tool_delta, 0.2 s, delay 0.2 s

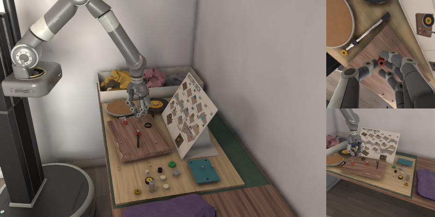R -103 842 1414, 3 100 -2, 90 -4 -43, 17, tips 0 -19 176, 30 7 177, 0 21 178, -30 5 177. Base. Camera 959, 2 50 87, 100 -3 0

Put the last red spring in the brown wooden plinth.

R498498506497501499485t500503499i500500500m500493498r500500500
